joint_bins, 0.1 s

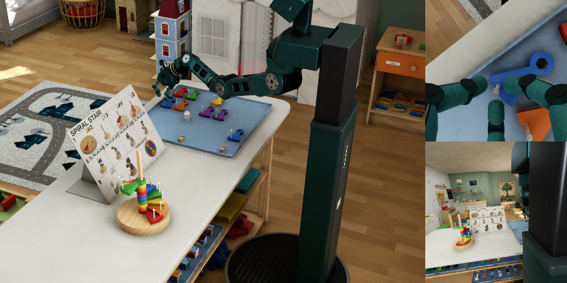R joints 27 57 44 39 -57 115, 726 -264 68, 35 -14 -93, -87 -42 -26, 22, tips 0 -20 152, 16 9 152, -16 9 152. Torso joints 506. Base. Camera -529 1862 1327, 37 -77 -52, -90 -43 1

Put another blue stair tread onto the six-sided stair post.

128 128 124 129 132 126 23 128 129 128 128 128 128 129 128 128 128 128 128 128
